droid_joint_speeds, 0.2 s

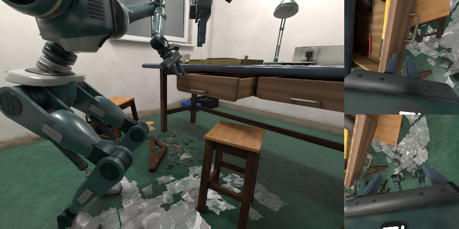R joints 94 10 -80 79 -88 101 -111, 480 6 842, 0 0 -100, 0 -100 0, 110. L joints -55 134 22 139 30 -62 61, 403 268 704, 60 15 -79, -59 -58 -56, 24. Torso joints 194. Camera 439 -648 768, -9 95 -31, 100 10 1

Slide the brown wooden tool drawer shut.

[0.00, 0.01, 0.00, 0.00, 0.00, 0.00, 0.00, 0.00, -0.57, 0.09, 0.04, -0.21, -0.57, -0.24, 0.29, 0.78, 0.000]
